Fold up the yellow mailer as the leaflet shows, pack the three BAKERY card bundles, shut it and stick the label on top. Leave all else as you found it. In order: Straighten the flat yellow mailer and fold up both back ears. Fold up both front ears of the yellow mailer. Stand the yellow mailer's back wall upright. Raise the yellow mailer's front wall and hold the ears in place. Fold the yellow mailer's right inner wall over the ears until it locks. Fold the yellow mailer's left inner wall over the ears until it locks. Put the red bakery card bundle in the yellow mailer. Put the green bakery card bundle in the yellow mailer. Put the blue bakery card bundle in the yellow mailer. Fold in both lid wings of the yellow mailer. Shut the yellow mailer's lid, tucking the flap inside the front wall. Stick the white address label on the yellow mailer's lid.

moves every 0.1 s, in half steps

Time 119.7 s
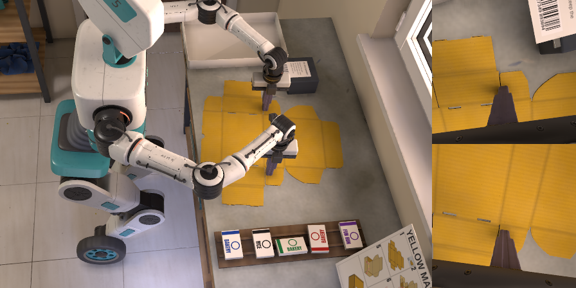C556 R578904488500600500600500503000e522834439 L577904557502600499600498504000e521833609

R512480497 L494480511
R514462470497500499500e495474493 L504464531503500501500
R519458442493500499500 L511458556507500501500
R523476427491500499500 L517474575509500501500
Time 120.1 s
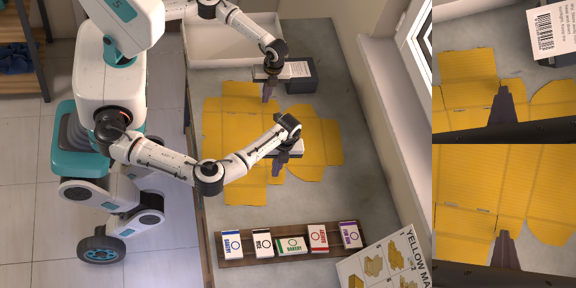C556 R582898482501600497600500506000e522830438 L577898564500600502600500505000e520830612

R524492429491500499500 L519492575509500501500
R515498454 L511498547507500501500
R506500484 L503500516
hold
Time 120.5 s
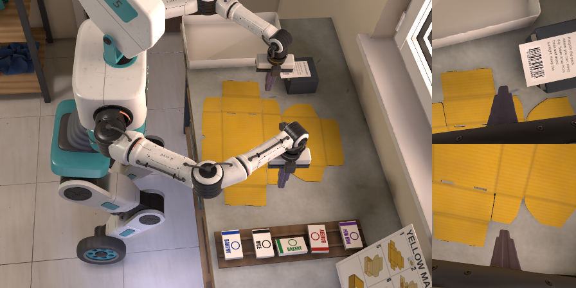C556 R585897472501600493600500506000e521830437 L580897575499600507600500505000e520829615

hold
hold
R500500500
R493510499496504500500 L505510496502502499500
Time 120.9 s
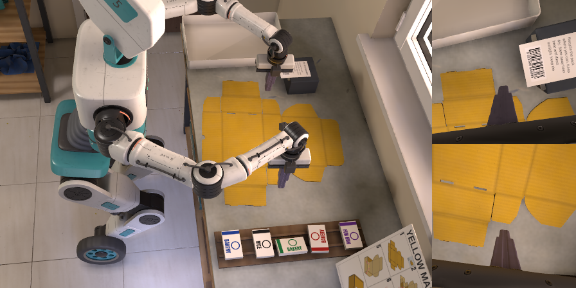C556 R585897472501600493600500506000e521830437 L580897575499600507600500505000e520829614

R482528494491508499500 L511528491508508499500
R482540494491508499500 L511538491511510500500
R491536499 L507536491
R499524507498502501500 L503524492
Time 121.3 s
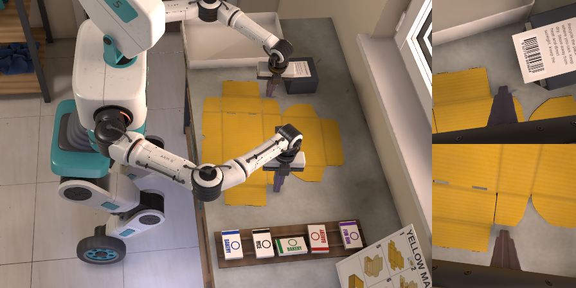C556 R582903471501599488600499501000e521832436 L582904573500599512600500500000e521832609

R499512513 L500512489
R502506519 L501506482
R499506524 L500506474
R499502524 L501502476
